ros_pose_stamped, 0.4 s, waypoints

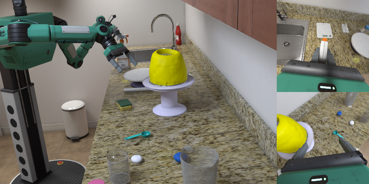R 816 -68 288, 69 -6 -72, -8 -100 0, 110. L 233 773 253, 71 28 -64, 38 -93 1, 24. Base. Camera 1639 -1302 687, -50 80 -34, 86 51 -8
right_pose: {position: {x: 0.8161, y: -0.0679, z: 0.2877}, orientation: {x: 0.927, y: -0.037, z: 0.373, w: 0.015}}
right_gripper: {position: 0.1100}
left_pose: {position: {x: 0.2326, y: 0.7732, z: 0.2526}, orientation: {x: -0.889, y: -0.176, z: -0.415, w: 0.078}}
left_gripper: {position: 0.0239}
base: {forward: 0.0000, left: 0.0000, turn_left: 0.000}

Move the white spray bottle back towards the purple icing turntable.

right_pose: {position: {x: 0.8161, y: -0.0683, z: 0.2875}, orientation: {x: 0.927, y: -0.037, z: 0.372, w: 0.015}}
left_pose: {position: {x: 0.2315, y: 0.7726, z: 0.2527}, orientation: {x: -0.890, y: -0.175, z: -0.413, w: 0.077}}
left_gripper: {position: 0.0639}
base: {forward: -0.0001, left: 0.0000, turn_left: 0.000}
